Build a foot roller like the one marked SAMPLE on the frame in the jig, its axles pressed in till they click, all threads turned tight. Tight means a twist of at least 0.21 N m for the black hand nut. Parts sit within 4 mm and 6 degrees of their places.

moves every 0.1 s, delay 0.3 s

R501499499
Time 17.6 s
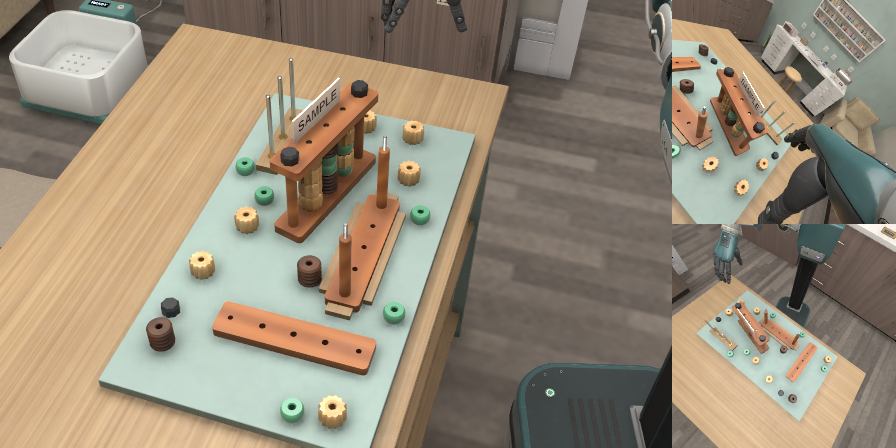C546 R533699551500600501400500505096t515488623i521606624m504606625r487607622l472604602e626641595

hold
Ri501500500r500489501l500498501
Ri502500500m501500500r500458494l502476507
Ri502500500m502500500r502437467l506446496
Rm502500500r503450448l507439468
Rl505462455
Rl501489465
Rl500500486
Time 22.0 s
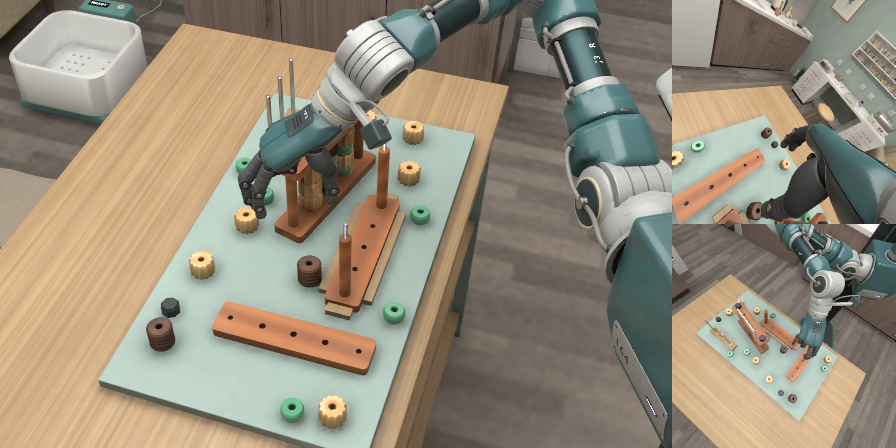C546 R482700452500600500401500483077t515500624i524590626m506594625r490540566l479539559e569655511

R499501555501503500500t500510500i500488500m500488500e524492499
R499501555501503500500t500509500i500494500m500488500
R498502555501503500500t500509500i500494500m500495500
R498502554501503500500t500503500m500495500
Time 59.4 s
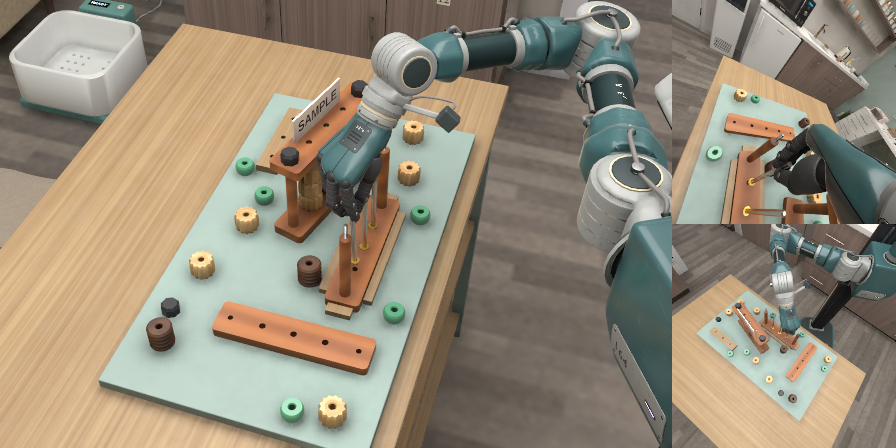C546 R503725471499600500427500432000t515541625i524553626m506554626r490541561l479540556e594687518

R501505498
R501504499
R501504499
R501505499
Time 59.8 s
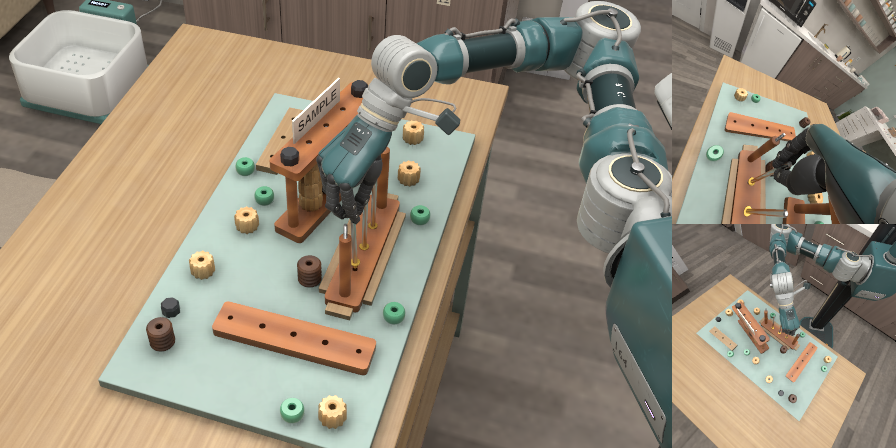C546 R503726471499600500427500432000t515541625i524553626m506554626r490541561l479540556e594687518

R500505499
R500505499
hold
hold
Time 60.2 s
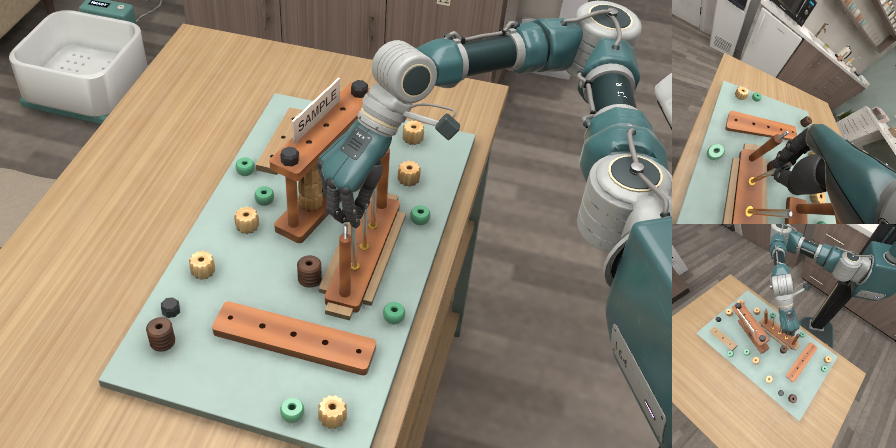C546 R503728471499600500427500432000t515541625i524553626m506554626r490541561l479540556e594687518

hold
R501500499l500500499
Rt500501499i500501499m500502499r500500501l500500501
Rt500491500i501511501m500510500r500500502l500500502
Rt500484500i501515500m500512500r500498503l500499504
Ri500511499m500514500r500499503
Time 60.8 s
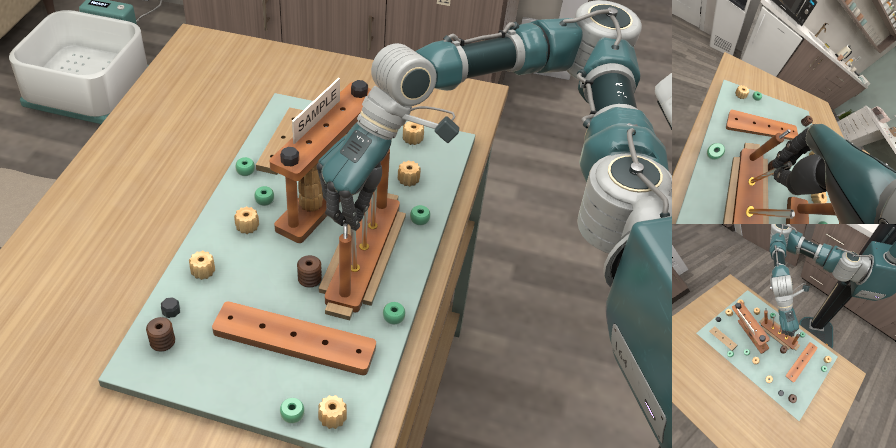C546 R503729471499600500427500432000t515541625i524553626m506554626r490541561l479540555e594686518

Ri499508499m500508500
Ri499503500r500500502
Rr500500501
hold
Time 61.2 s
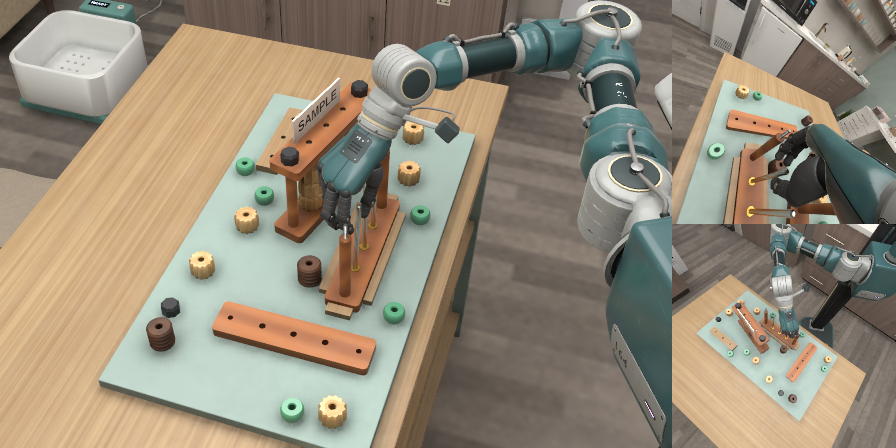C546 R503729471499600500427500432026t515526625i525567625m506568625r490540565l478539559e595686518

hold
hold
hold
R500499499
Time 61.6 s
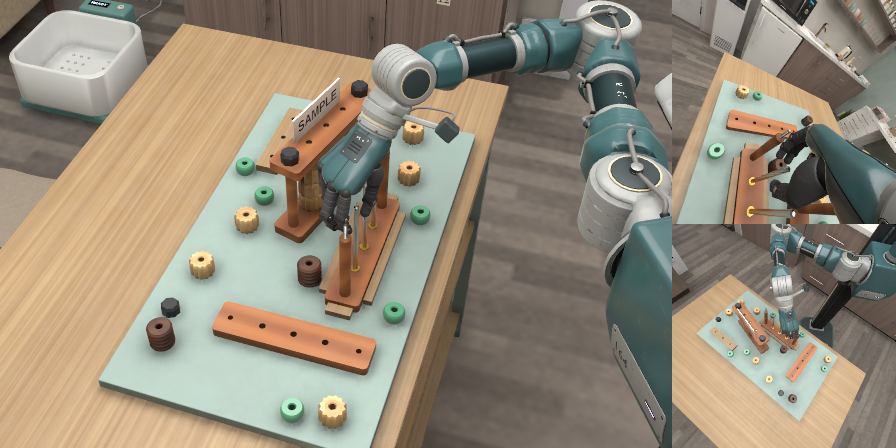C546 R503729471499600500427500432030t515524625i524569626m506570626r490540566l478539559e595686518

hold
R502499498
R507499494
R512499490
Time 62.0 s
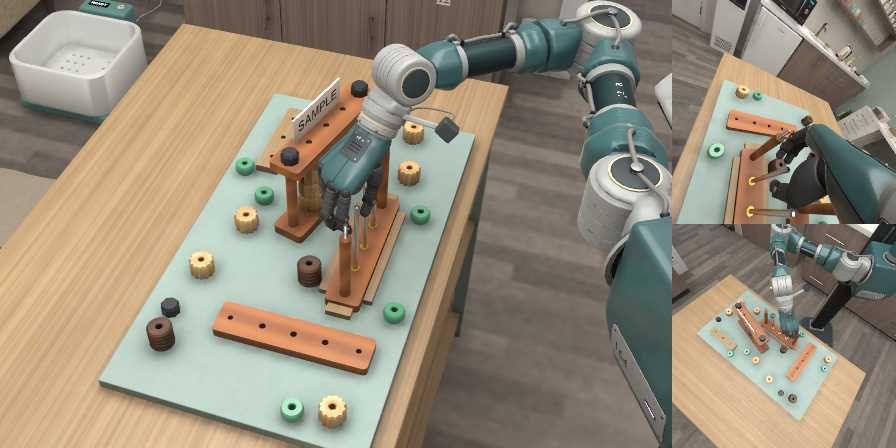C546 R503729471499600500427500432030t515524625i524569626m506570626r490540566l478539559e595686518

R517499490500500499500
R519499492
R517500497i500502500
R513501503i501503500
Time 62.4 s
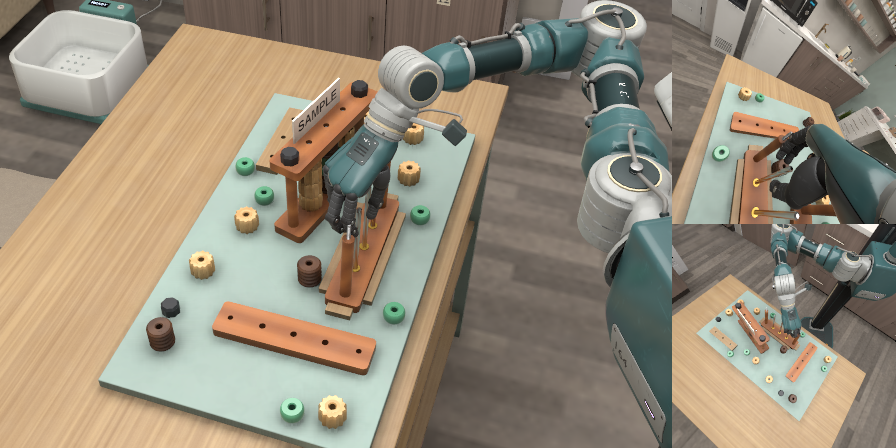C546 R506729469499600500427500432029t515524625i523568626m506570626r490540566l478539559e596686517

R507503504
R502504502i500501500
R500506500i500499500
R500507499
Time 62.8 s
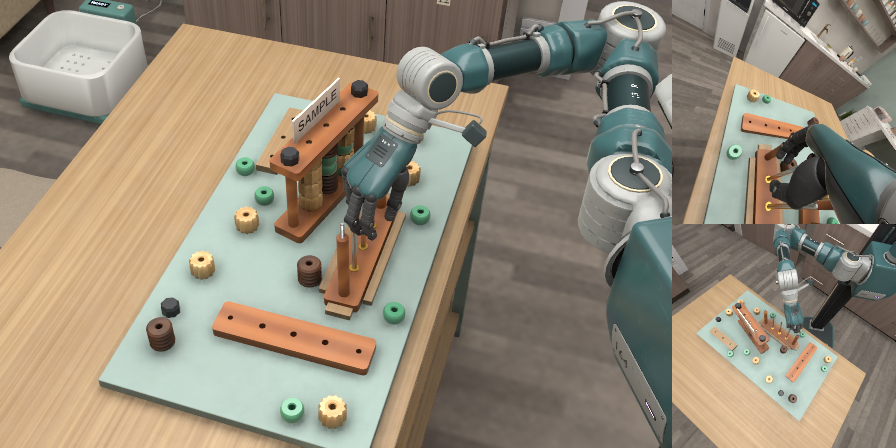C546 R512729468500600500427500432030t515524625i524570626m506570626r490540566l478539559e603686516

R501508499
R500507499
R500506499
R500504499r499501501
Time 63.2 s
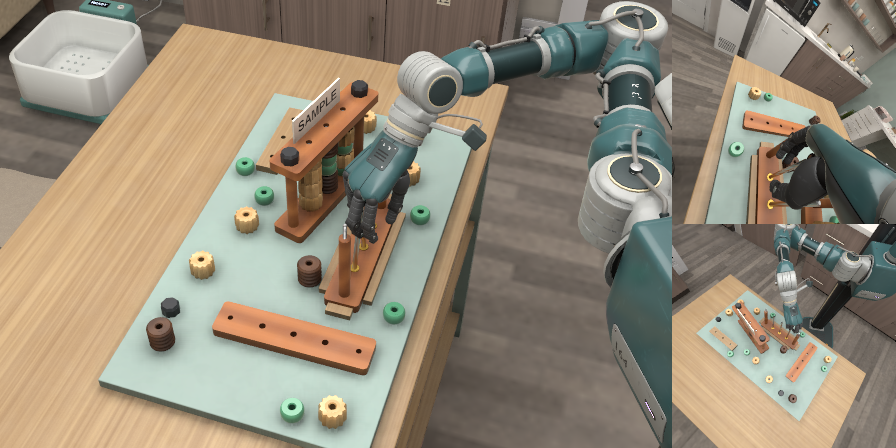C546 R512732469500600500427500432030t515524625i524569626m506570626r490540566l478539559e604686516

hold
hold
R501494499e500505500
R500488499
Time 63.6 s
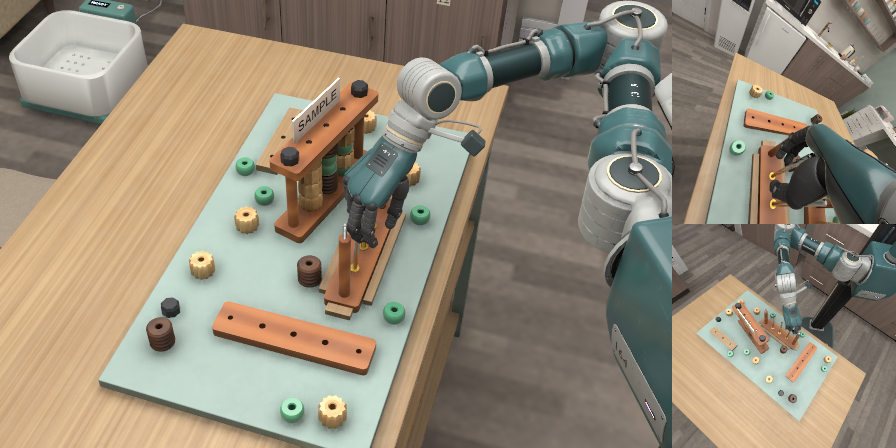C546 R512734469500600500427500432030t515524625i524569626m506570626r490540566l478539559e604686516

R500490499
hold
Rr500500499
hold
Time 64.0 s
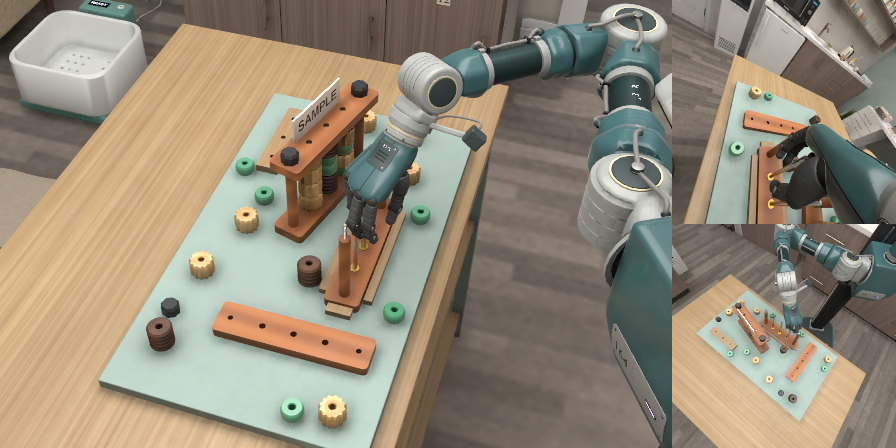C546 R512731469500600500427500432030t515524625i524569626m506570626r490540567l478539560e604687516

R501499499e501492500
R500496498
R500493498501500501500
R500497498
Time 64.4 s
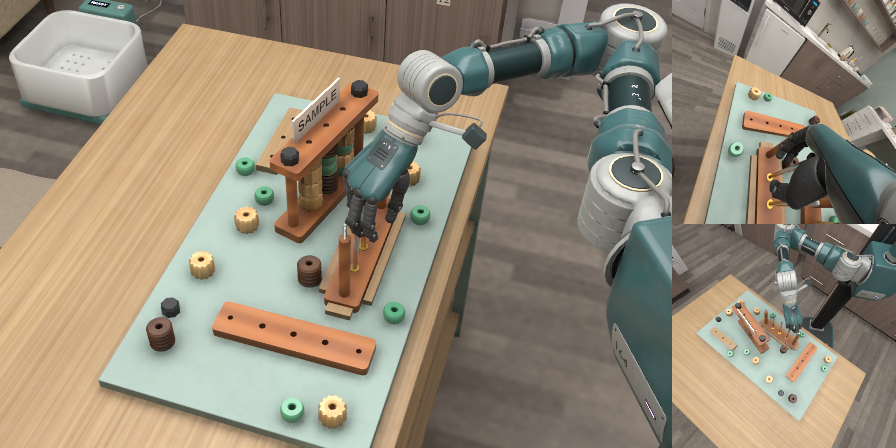C546 R512731469500600500427500432030t515524625i524569626m506570626r490540566l478539560e603687516

R500502499
R500507499
R500508499
R501508499
